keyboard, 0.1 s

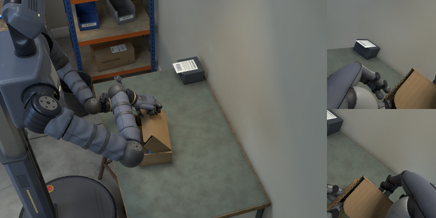R -66 1381 1245, 13 99 4, 95 -14 26, 49, tips 15 14 124, 24 79 125, 6 77 125, -10 41 61, -21 40 55. L -101 1425 1315, 87 41 -28, -36 11 -93, 9, tips 16 -33 125, 26 -58 127, 6 -55 126, -10 -43 56, -22 -42 51. Base. Camera 1543, 0 74 68, 100 0 0

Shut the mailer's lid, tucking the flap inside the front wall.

R> x15 L> a9 r6 w12 z24 thumb 0 7 0 index -1 -5 0 middle 0 -5 0 ring 0 1 2 little 0 1 3
